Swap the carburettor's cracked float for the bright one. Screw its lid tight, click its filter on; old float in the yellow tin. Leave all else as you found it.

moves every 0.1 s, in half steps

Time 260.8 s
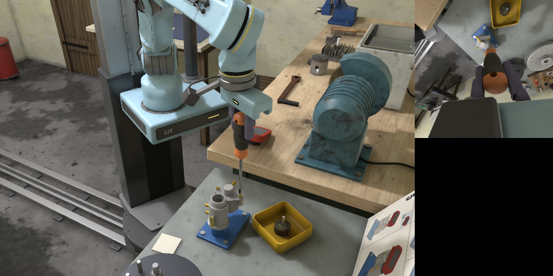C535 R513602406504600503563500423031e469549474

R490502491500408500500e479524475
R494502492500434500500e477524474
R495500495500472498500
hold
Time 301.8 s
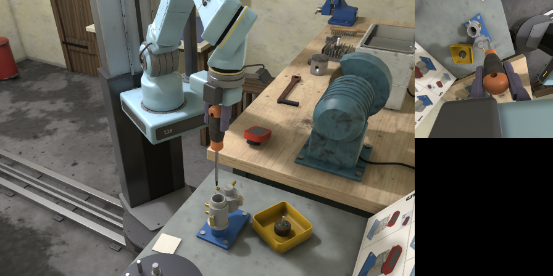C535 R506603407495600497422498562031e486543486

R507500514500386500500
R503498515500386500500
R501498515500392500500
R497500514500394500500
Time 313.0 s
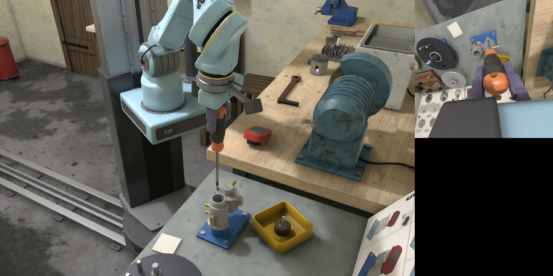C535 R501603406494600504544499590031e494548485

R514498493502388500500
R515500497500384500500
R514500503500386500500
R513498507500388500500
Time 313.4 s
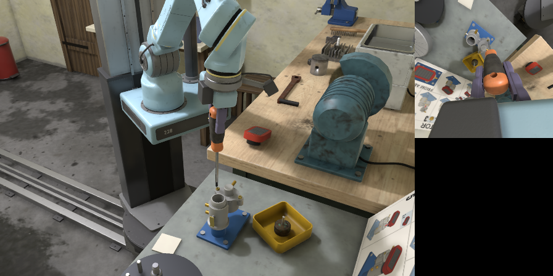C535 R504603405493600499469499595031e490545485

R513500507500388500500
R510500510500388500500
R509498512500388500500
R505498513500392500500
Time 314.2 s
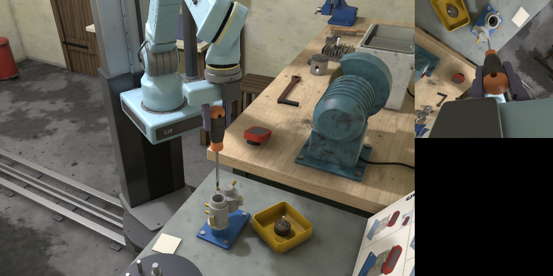C535 R507603411503600493413499450031e477538489

R491500510500398502500
R490500508500400500500
R488500506500402500500
R487498505500404500500
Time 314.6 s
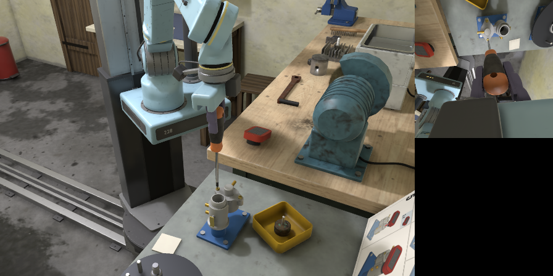C535 R504603413506600496472498404031e470537488

R487500503500404500500
R488500499500406500500
R488500497500404500500
R489502495502404500500
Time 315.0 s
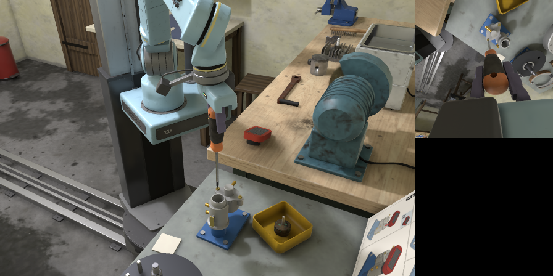C535 R502603413507600501543498410031e465539485

R489502493502408500500
R493502494500442498500
hold
R498500500500496500500
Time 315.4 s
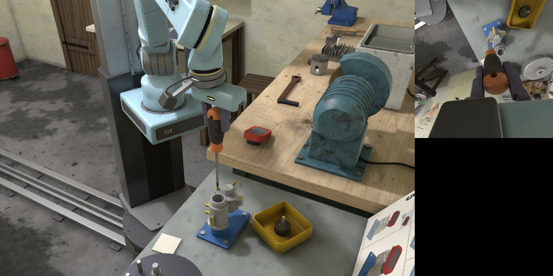C535 R500604412506600505578498438031e462541482

R500500500
hold
hold
R500508500
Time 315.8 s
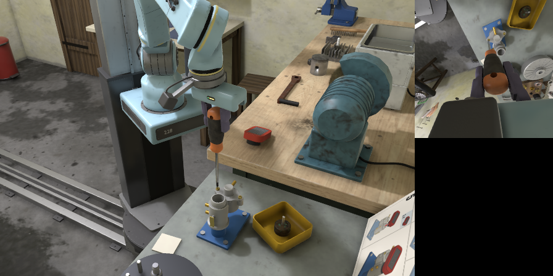C535 R500604412506600505579499438031e462541482

R500516500500504498500
R503512503500536498500
R507506506502574500500
R511506505502594502500
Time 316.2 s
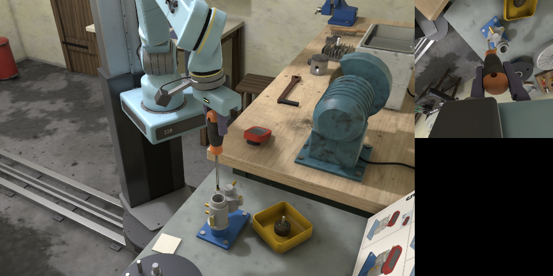C535 R501605413508600503551498414031e463540483

R512506503502598502500
R512508503500596500500
R512508501500598500500
R513508497502598502500
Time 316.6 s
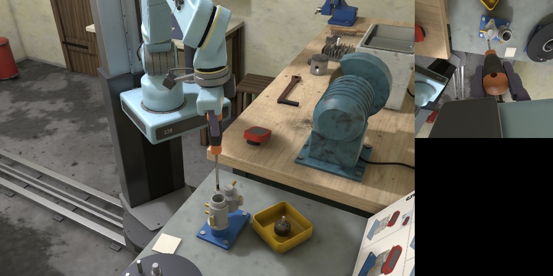C535 R504605413509600496480498402031e468537488

R514506493502598502500
R510508492502600502500
R508508492500600500500
R507508489502600500500e527506498
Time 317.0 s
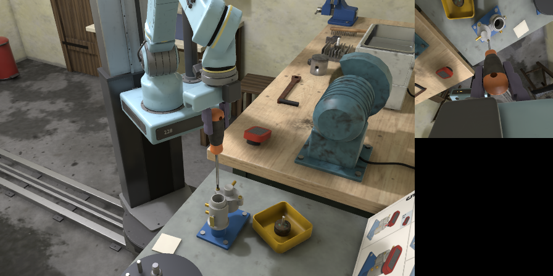C535 R506605412504600492418499443031e475537490

R507508487502602502500
R503508486502604500500
R499508485500606500500
R497508485502608500500
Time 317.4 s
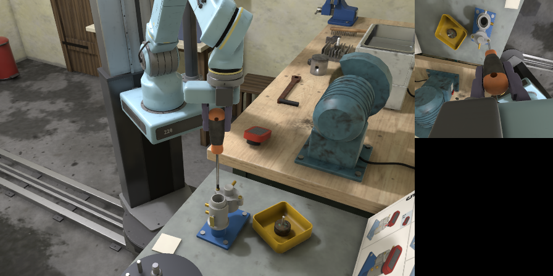C535 R507605409498600492402500517031e482539489

R495508485502612500500
R492508488502614502500
R490508490500616502500
R485508493500618500500
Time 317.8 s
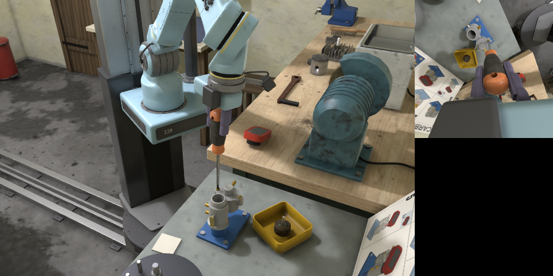C535 R505605406493600497449499586031e489544486

R485508495500616500500
R484508498502618500500
R485508501502616502500
R485508505500618502500
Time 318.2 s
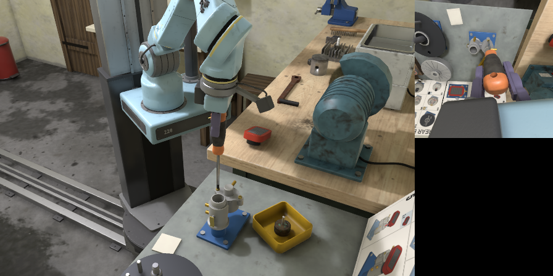C535 R502605405493600503523499597031e494548484

R486506507500616500500
R490498506502574500500
R497488503502522502500
R502486500500464502500
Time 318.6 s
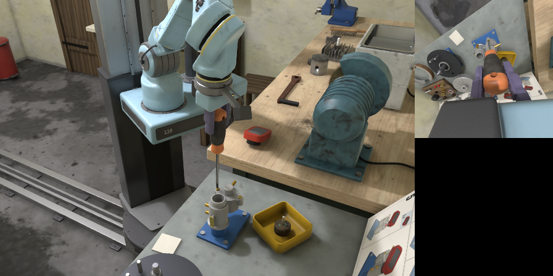C535 R500604406495600507570498572031e496549484

R509492496500418500500
R512498492500396500500
R513498495500388500500
R515498499500384500500
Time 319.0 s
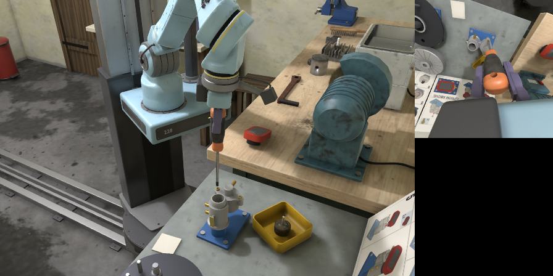C535 R503603406492600501493499600031e492547485

R514500501500388500500
R515500505500386500500
R513500507500386500500
R510498510500386502500
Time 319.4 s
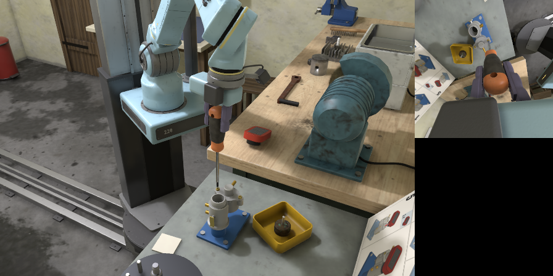C535 R506603407495600494419499558031e487543487

R508498512500388502500
R505498513502394500500
R503500513502394500500
R499500514500396500500
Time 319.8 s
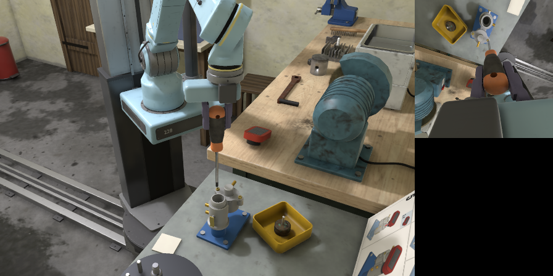C535 R507603410500600492402498480031e481539489

R497498514500400500500
R493500513500400500500
R491502510500400500500
R490498510500398500500
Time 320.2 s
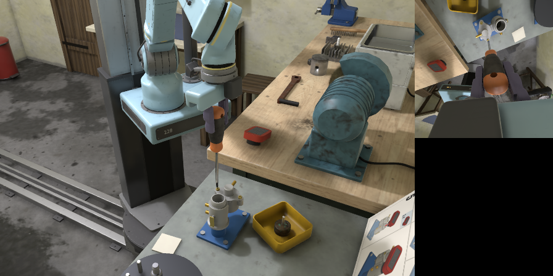C535 R505603412505600494444498417031e473537489

R488498508500402500500
R488500506500404500500
R487500501500404500500
R488500499500404498500
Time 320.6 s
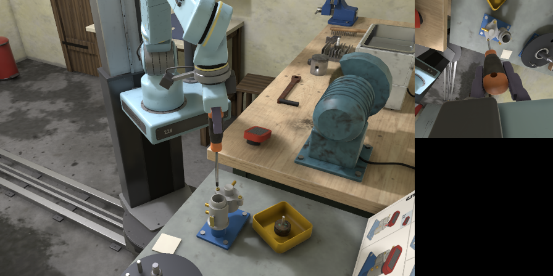C535 R503603413508600500514499401031e467537487

R486500497500406498500
R487502495500406500500
R489502493500404500500
R493502494500432500500
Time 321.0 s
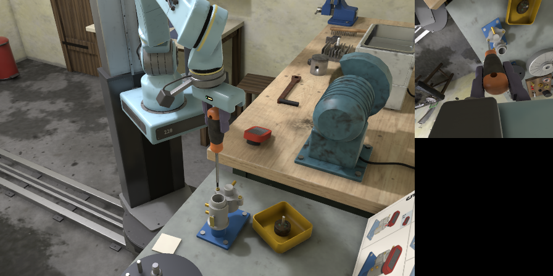C535 R500604412507600505575499434031e463540482

R497500497500474500500
hold
hold
R500510500500500500500
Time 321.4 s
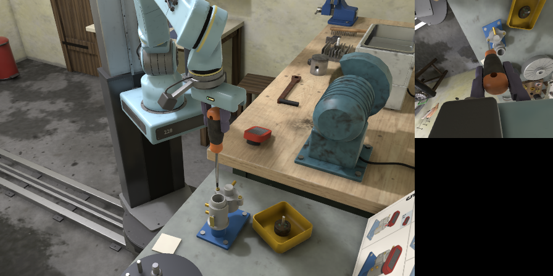C535 R500604412506600505578499438031e462541482

R502518502500506500500
R505512503500540500500
R509508506500578500500
R511506505502594500500
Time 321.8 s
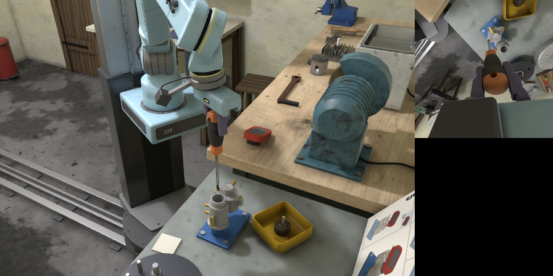C535 R501605413508600503557498418031e463539483

R512506503502598500500
R512506501500598500500
R512508501500596502500
R513508497502596502500
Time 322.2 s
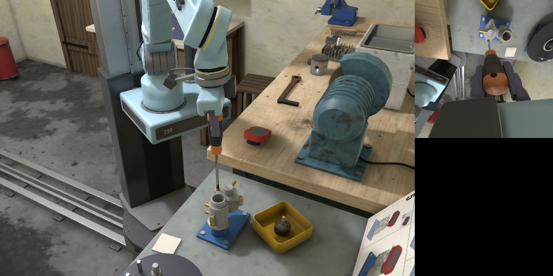C535 R504605413508600496478498403031e468537488

R512506494502600500500
R510508492500598500500
R510508492500600502500
R509508488502606502500
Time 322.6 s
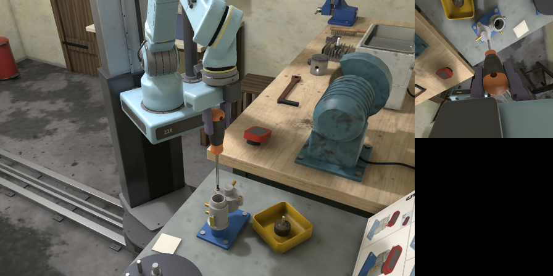C535 R506605412504600492417498444031e475537490

R505508487502608500500
R501508486500608500500
R499508485500612500500
R497508485502612500500e530522486
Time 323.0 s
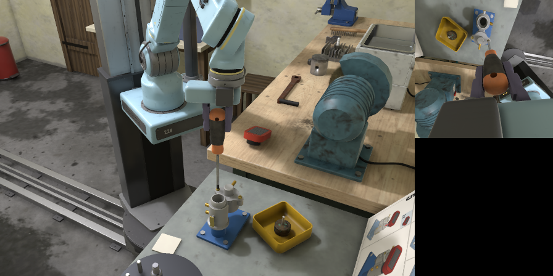C535 R507605409497600492402499520031e483539489

R493508486502608500500
R491508488500612500500
R488508489500612500500
R486508491500614500500
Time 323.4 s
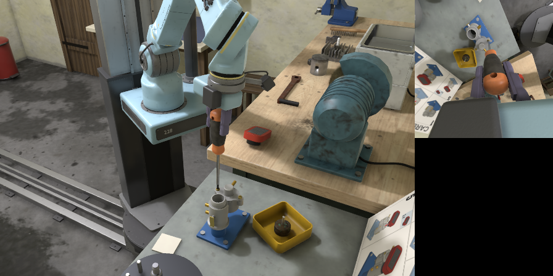C535 R505605406493600497446499584031e489544486

R485508495500612502500
R486508497500604502500
R490508498502566502500
R494508499502530502500
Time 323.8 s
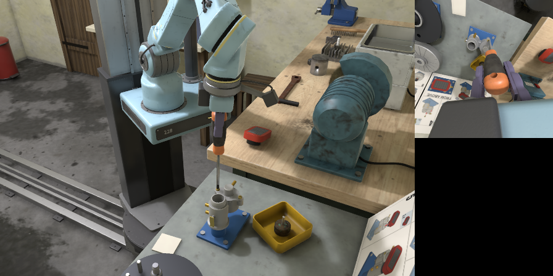C535 R503605405492600501497499600032e493547484

hold
R498508502
R498508502502506502500
R498506500502496500500
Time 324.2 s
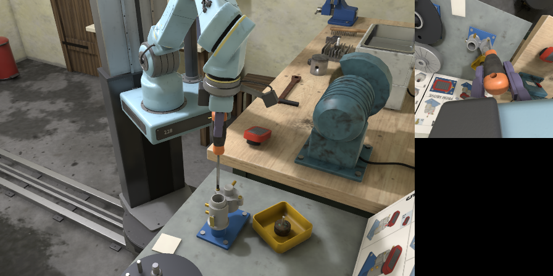C535 R503605405493600501499499600032e493547485

R498502500502488500500
R498484502
R503466505500488500500
R517456514498460491500
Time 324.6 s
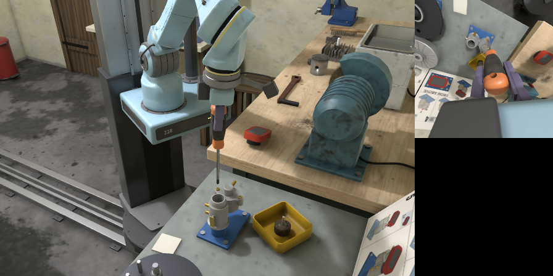C535 R504601406494600501487499599032e492546485

R534464522494428482500
R542484530488410479500
R548502533482400480500
R550512534477398483500
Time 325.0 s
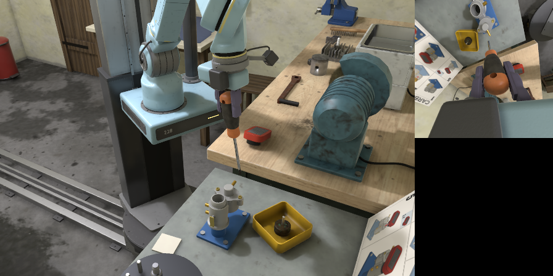C535 R514598413512599491426515566032e485538493

R548520531473398486500
R546528531470398489500
R544534533465398492500
R544542533460398497500
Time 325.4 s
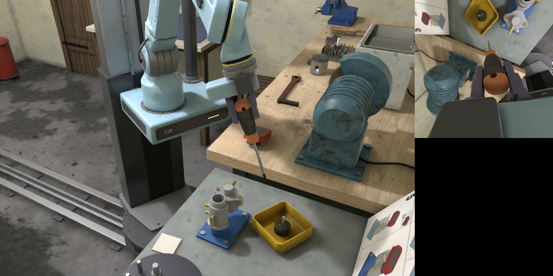C535 R524605420530594483405528489032e478532498

R542548530457402500500
R544558531452404501500
R540564530452410503500
R537574529460426505500
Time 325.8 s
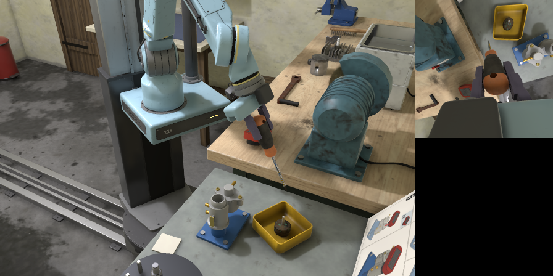C535 R533618427542588477437510423032e472532497

R531574526470450504500
R524562520483472502500
R509542512494490501500
R491530512502498502500
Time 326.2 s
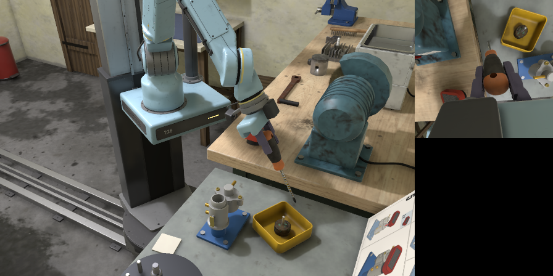C535 R537630430545586476452501412032e471535491

R471528518505500507500
R456536523506500512500
R447550525507502514500
R453558528509500514500
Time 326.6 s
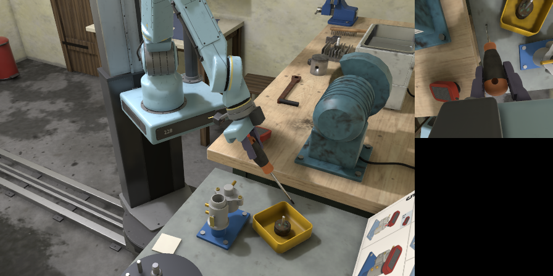C535 R527638436539589478451500413031e470535491

R453568526511500517500
R460574524511500517500
R465576519511500517500
R472572516511500517500
